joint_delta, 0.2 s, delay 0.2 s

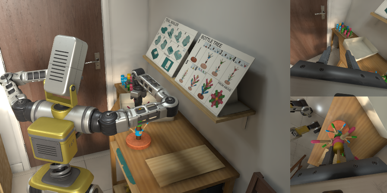R joints 100 60 -84 110 -80 103 -27, 405 -263 257, 0 0 -100, 98 -20 0, 31. L joints 100 52 -74 136 -130 86 75, 462 142 377, 88 -12 -46, -13 -99 0, 46. Torso joints 395. Base. Camera -888 -609 1047, 86 20 -47, 24 -97 1

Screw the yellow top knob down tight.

R518501477501507489998492 L500500500500500500500500 B500500500
